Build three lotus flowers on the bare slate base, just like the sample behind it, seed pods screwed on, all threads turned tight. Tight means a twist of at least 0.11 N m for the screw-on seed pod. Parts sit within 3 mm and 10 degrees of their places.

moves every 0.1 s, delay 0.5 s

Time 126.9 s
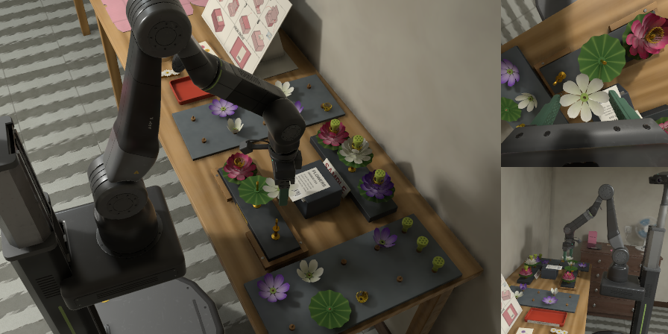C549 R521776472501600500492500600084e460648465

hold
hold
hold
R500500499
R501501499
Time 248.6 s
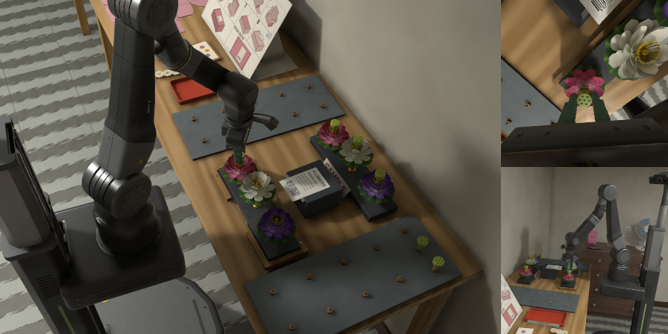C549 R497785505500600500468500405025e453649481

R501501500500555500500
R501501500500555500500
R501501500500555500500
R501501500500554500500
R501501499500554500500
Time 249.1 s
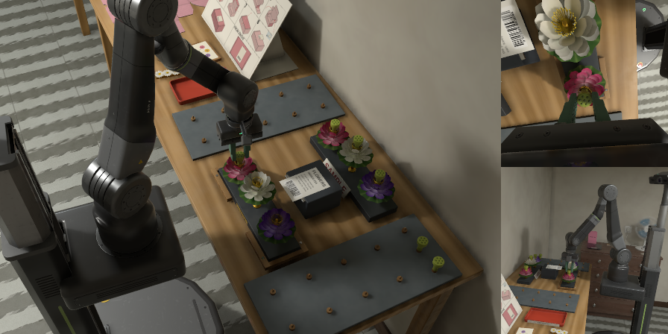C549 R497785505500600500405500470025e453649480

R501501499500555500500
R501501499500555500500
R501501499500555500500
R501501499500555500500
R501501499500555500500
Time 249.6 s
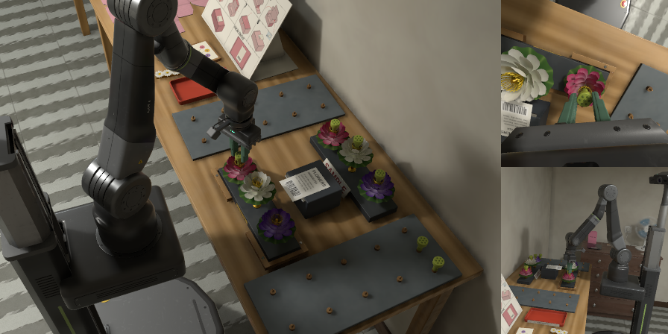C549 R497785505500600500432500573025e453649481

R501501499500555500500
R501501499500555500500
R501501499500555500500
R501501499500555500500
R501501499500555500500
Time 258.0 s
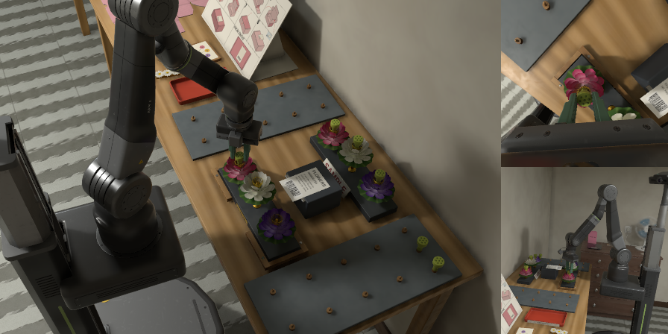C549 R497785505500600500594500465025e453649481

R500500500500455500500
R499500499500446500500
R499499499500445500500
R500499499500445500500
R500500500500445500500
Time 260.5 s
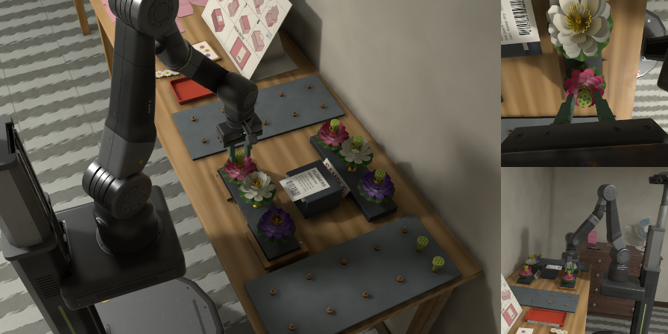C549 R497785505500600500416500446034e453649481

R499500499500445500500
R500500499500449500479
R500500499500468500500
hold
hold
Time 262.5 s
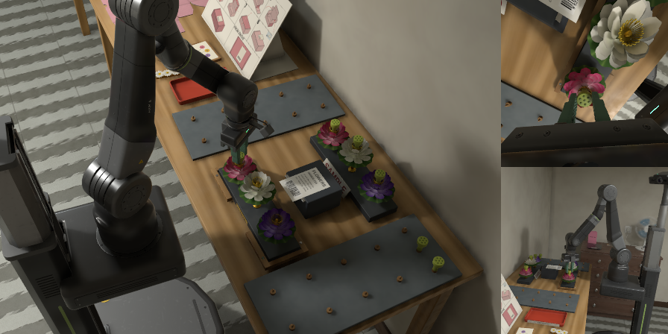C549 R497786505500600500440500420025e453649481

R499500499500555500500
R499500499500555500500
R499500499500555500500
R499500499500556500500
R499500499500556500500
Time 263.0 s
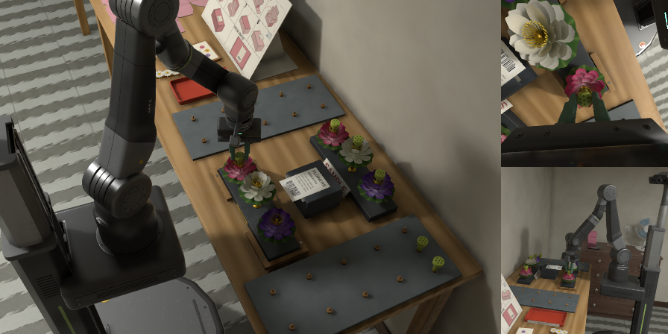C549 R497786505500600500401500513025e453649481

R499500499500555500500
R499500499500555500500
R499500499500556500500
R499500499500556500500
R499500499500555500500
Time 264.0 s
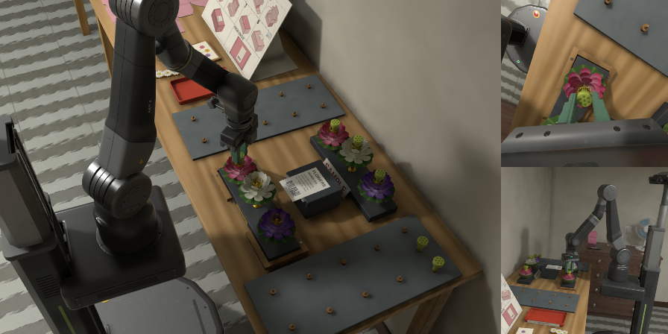C549 R497786505500600500563500578025e453649481

R499500499500551501510
R499500499500532500509
hold
hold
R500499500500496500500
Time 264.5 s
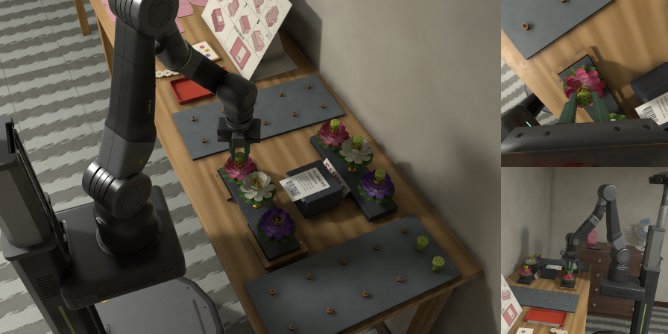C549 R497786505500600500599500484025e453649481

R500499500500477500500
R500500500500456500500
R500500500500446500500
R500500499500444500500
R500499499500445500500
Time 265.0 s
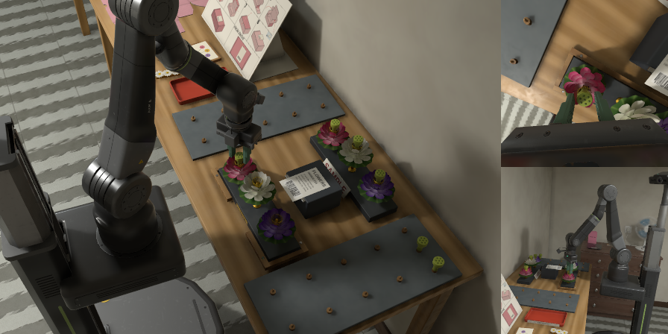C549 R497786505500600500586500448034e453649481

R500499499500445500500
R500500500500444500500
R499500500500444500500
R499500499500445500500
R500499499500445500500
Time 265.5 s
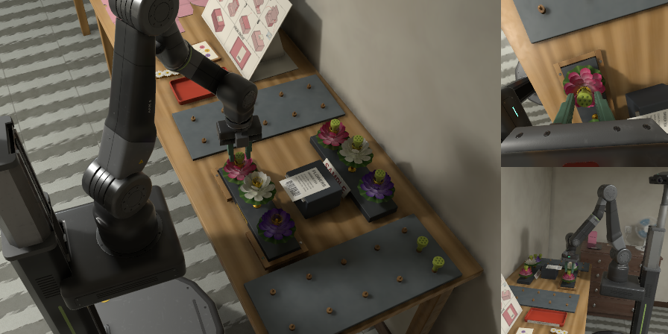C549 R497786505500600500595500532034e453649481

R500499499500445500500
R500500500500445500500
R499500500499445500500
R500500499499444500500
R500500499500444500500
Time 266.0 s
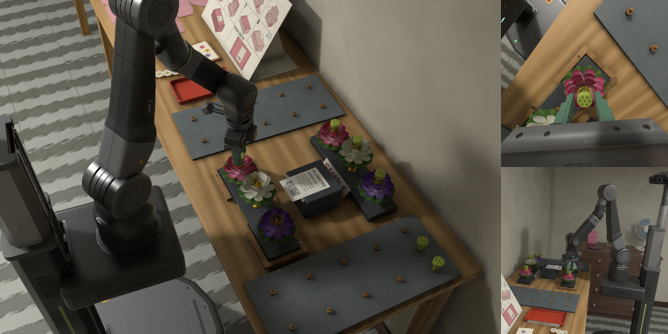C549 R497786505500600500529500596034e453649481

R500500499500445500500
R499499499500445500500
R499499500500444500500
R500500500500444500500
R500500499500445500500
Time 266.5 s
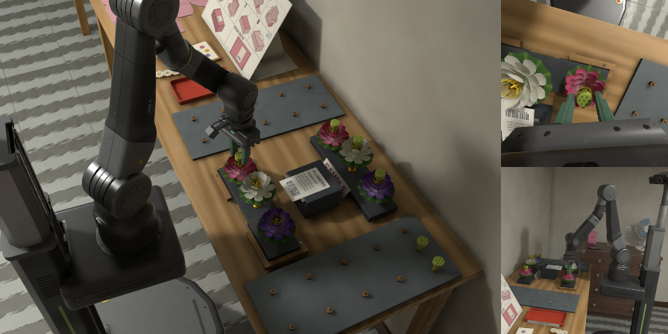C549 R497786505500600500424500565034e454649481

R500499499500445500500
R499499499500445500500
R499500500500445500500
R500500499500444500500
R500500499501444500500
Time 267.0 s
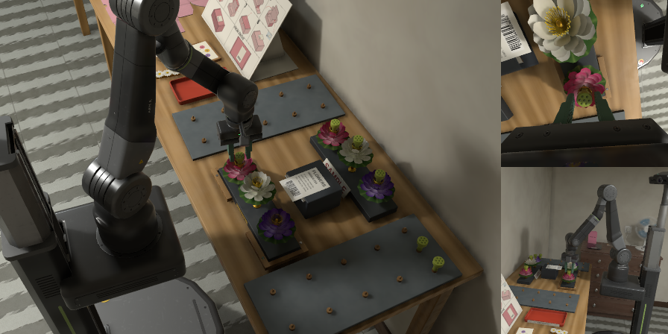C549 R497786505500600500406500465034e454649481

R500499499501445500500
R500499500500445500500
R500500500500449500479
R499500499500468500500
hold
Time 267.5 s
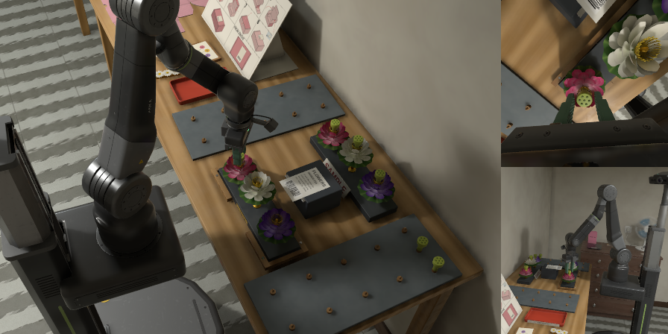C549 R497786505500600500484500401034e454649481

hold
R500500500500500500500
hold
hold
hold
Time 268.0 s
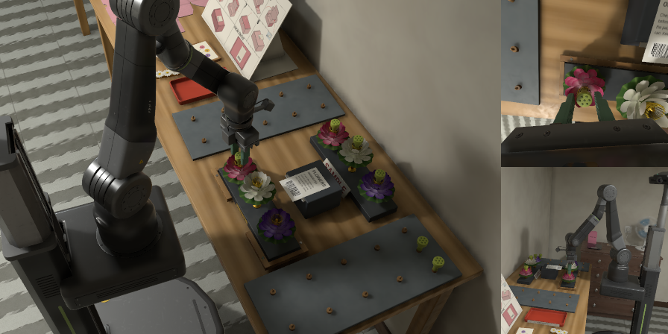C549 R497786505500600500560500420028e454649481

R500499500500507500500
R500499500500516500500
R500498500500530500500
R500498500500544500500
R500498499500550500500
R500498499500550499500
R500498499500550500500
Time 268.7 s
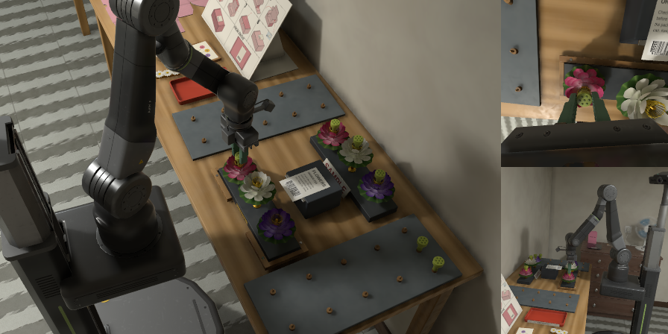C549 R497786505500600500554500416025e454649481

R500498499500551500500
R500498499500551500500
R500498499500551500500
R500498499500551500500
R500498499500551500500
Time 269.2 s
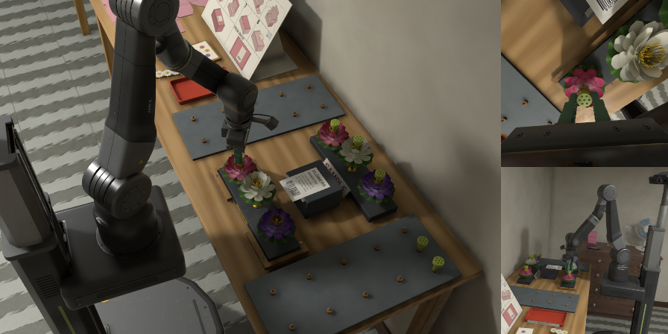C549 R497786505500600500473500404025e454649481

R500498499500551500500
R500498499500551500500
R499498499500552500500
R499498499500548500500
R499499499500530500500
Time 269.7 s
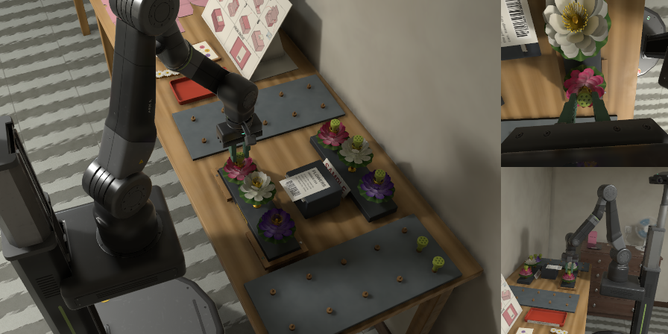C549 R497786505500600500405500467025e454649481

hold
R500499499500503500500
hold
hold
R500500499500502500500
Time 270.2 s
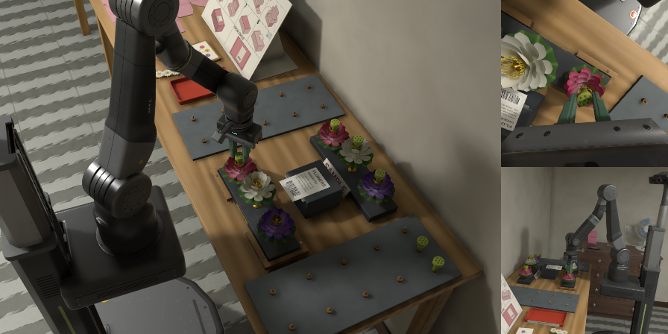C549 R497786505500600500416500554026e453649481

R500501500500504500500
R500501500500508500500
R500501500500513500500
R500501499500528500500
R500501499500543500500
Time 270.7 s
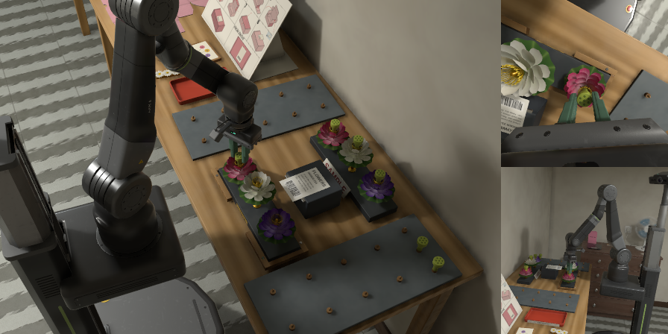C549 R497786505500600500418500558025e453649481

R500501499500550500500
R500501499500552500500
R500502499500552500500
R500502499500552500500
R500502499500552500500
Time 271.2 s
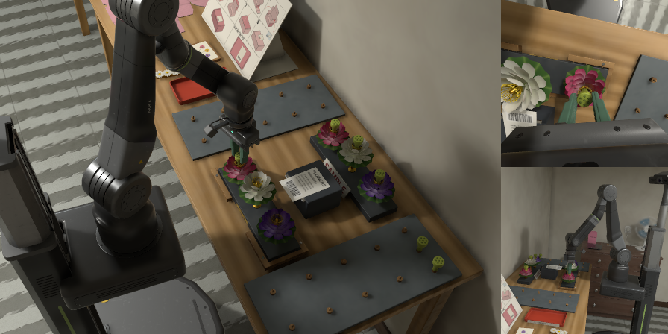C549 R497786505500600500442500582025e454649481

R500502499500551500500
R500502499500551500500
R500502499500552500500
R500502499500552500500
R500502499500548500500
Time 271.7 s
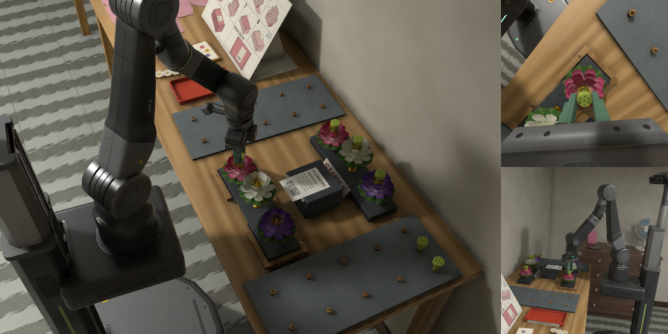C549 R497786505500600500526500597025e454649481

R500502499500530500500
hold
R499502499500502500500
hold
hold
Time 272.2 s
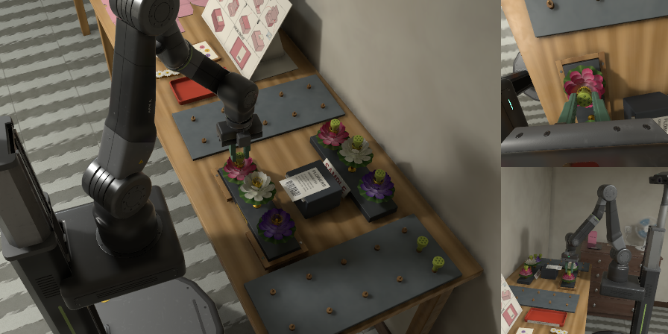C549 R497786505500600500597500524025e454649481

R500500499500502499500
R500499499500504499500
R500499499500507500500
R499499499500513500500
R499499499500530500500
R499499499500542500500
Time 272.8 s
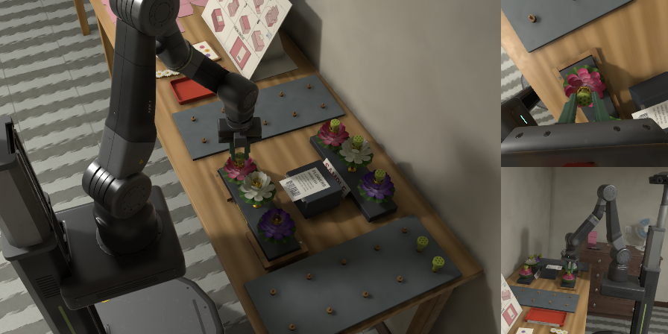C549 R497786505500600500600500507025e454649481

R499499499500530500500
hold
hold
R500499500500501500500
hold
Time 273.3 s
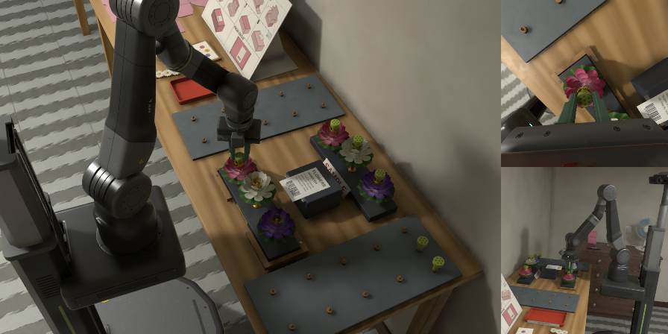C549 R497786505500600500598500481026e454649481

R500499500501501500510
hold
hold
hold
hold
hold
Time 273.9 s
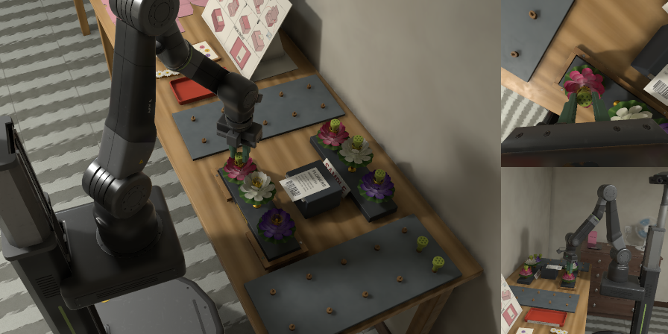C549 R497786505500600500590500456025e454649481

hold
hold
R500491498
R503483497500497500505
R515481491500484500500
R529483484500470500500
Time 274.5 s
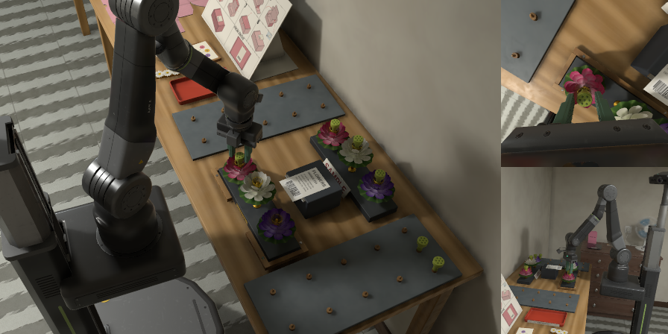C549 R497786505500600500590500456035e453649481

R539487479500463500500
R543491476499460499500
R544495475499458499500
R544496476500458500500
R545498476500458500500
R545499476499458499500
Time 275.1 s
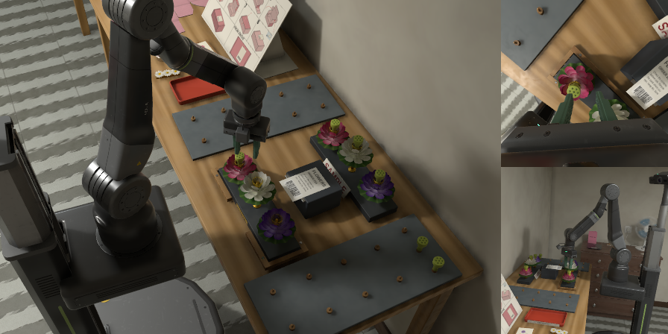C549 R504778502500600501598500478040e452647475

R544500476499458499500
R544500476500458499500
R544501475500458500500
R544502476500459500500
R544503476500459499500
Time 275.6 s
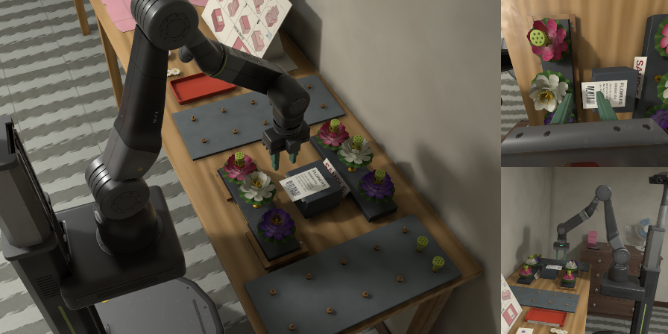C549 R528775489499600501585500553040e465651473

R544503476500458499500
R543504476499458499500
R543505476499458499500
R543506476500458499500
R543507477500459499500
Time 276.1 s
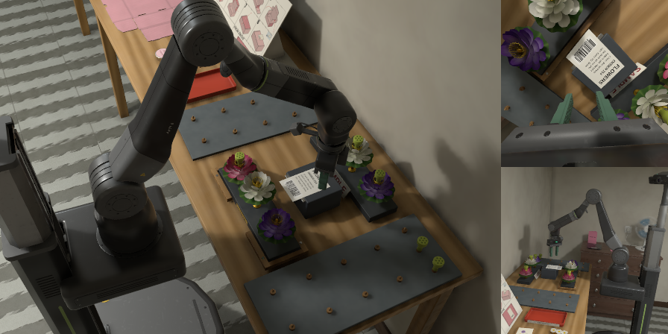C549 R553776476499600501521500598040e482658470

R543509477500459499500
R543510477500458500500
R542513477500458500500
R541515478500459499500
R536518481500462499500
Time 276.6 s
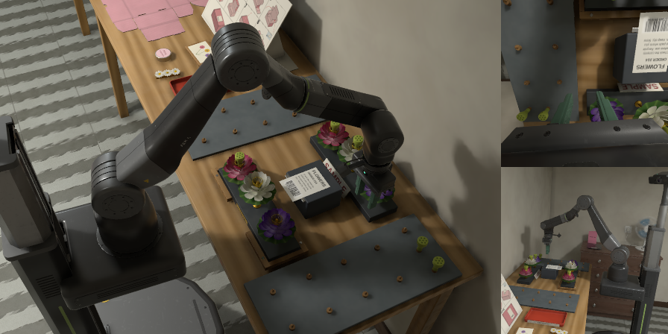C549 R578779463500600500445500583040e500670465

R528520485500467499500
R517519491500479499500
R508514496500490499500
R502507499499496499500
hold
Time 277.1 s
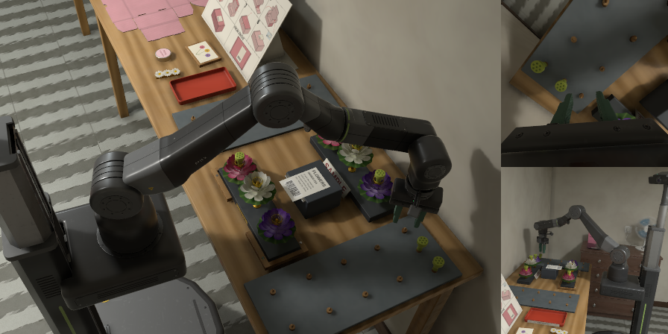C549 R602785450499600501402499520040e518690459

R498499501500500499500
hold
hold
hold
hold
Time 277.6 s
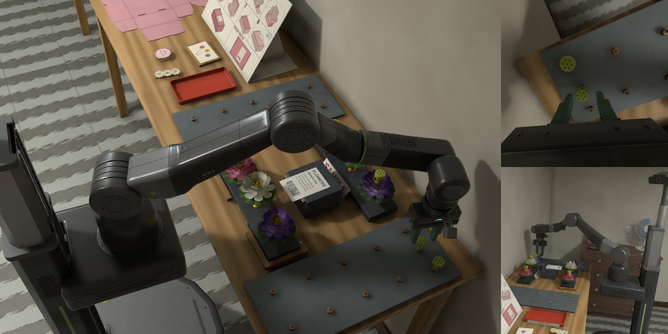C549 R611794445499600500401499484040e525703457

hold
R498498501
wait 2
R499499501
hold
R500501501
